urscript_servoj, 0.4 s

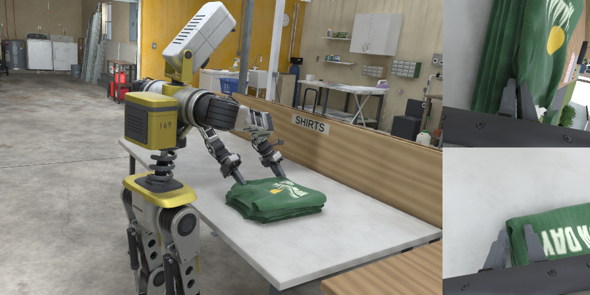R joints 77 -9 -118 35 -114 68 68, 620 -68 876, 42 -39 -82, -22 -92 32, 26. L joints 86 22 -137 93 -134 -13 108, 406 -25 866, 6 -79 -61, -15 -61 78, 5. Torso joints 487. Base. Camera -792 -1060 1465, 68 68 -27, 72 -69 8
servoj([1.3426, -0.1647, -2.0631, 0.6043, -1.9823, 1.1840, 1.1902]) # right
rq_move(195) # right
servoj([1.5065, 0.3843, -2.3910, 1.6261, -2.3351, -0.2187, 1.8833]) # left
rq_move(244) # left
set_torso([0.487])
set_base([0.000, 0.000, 0.0000])

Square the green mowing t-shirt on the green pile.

servoj([1.4774, -0.0560, -2.0400, 0.8924, -1.9729, 1.2594, 1.2462]) # right
rq_move(188) # right
servoj([1.5060, 0.3841, -2.3907, 1.6255, -2.3349, -0.2196, 1.8836]) # left
rq_move(255) # left
set_base([0.000, 0.000, 0.0005])
